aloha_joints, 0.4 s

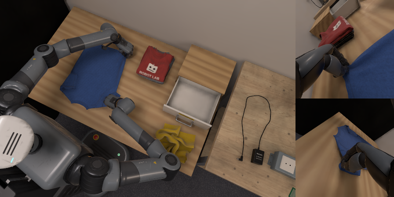R joints 45 55 -80 127 61 -38 -12, 363 11 20, -1 6 -100, -1 100 6, 0, tips 17 44 123, 24 54 123, 6 53 127, -13 50 122. L joints 60 36 -62 56 100 -56 -54, 679 144 22, -2 5 -100, -31 95 5, 0, tips 17 -36 123, 24 -50 125, 6 -47 124, -13 -47 121. Torso joints 632. Base. Camera 221 -353 1196, 25 18 -95, 58 -81 0
[1.048, 0.632, -1.078, 0.981, 1.737, -0.979, -0.935, 0.00, 0.017, -0.036, 0.123, 0.024, -0.050, 0.125, 0.006, -0.047, 0.124, -0.013, -0.047, 0.121, 0.780, 0.968, -1.390, 2.214, 1.065, -0.666, -0.207, 0.00, 0.017, 0.044, 0.123, 0.024, 0.054, 0.123, 0.006, 0.053, 0.127, -0.013, 0.050, 0.122, 0.632, 0.000, 0.000, 0.000]

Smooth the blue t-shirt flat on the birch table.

[1.049, 0.630, -1.078, 0.977, 1.738, -0.980, -0.937, 0.00, 0.021, -0.063, 0.111, 0.023, -0.031, 0.116, 0.006, -0.040, 0.120, -0.013, -0.047, 0.121, 0.778, 0.978, -1.396, 2.202, 1.121, -0.618, -0.285, 0.45, 0.017, 0.016, 0.124, 0.026, 0.080, 0.124, 0.006, 0.076, 0.124, -0.015, 0.073, 0.121, 0.632, 0.000, 0.000, 0.000]
